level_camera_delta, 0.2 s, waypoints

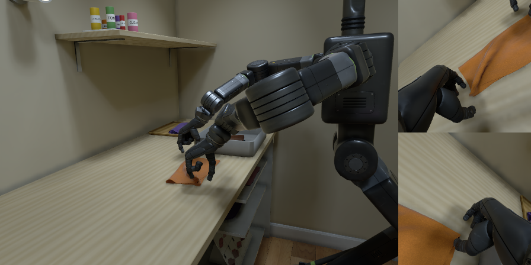R -48 356 1150, 3 100 -7, -93 6 37, 28, tips 15 17 124, 15 77 125, 6 43 74, -10 40 66, -21 39 59. L -3 352 864, 2 100 7, 94 0 -35, 27, tips 15 -17 125, 15 -76 125, 6 -43 74, -10 -40 66, -21 -39 59. Base. Camera 1191, 0 24 97, 100 2 0

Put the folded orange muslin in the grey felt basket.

R498476499504482504499t500500500i499499500m500500500r500500500l500499501 L497484506496518501499t500500500i500500500m499499500r500500500l500500500 B500501500
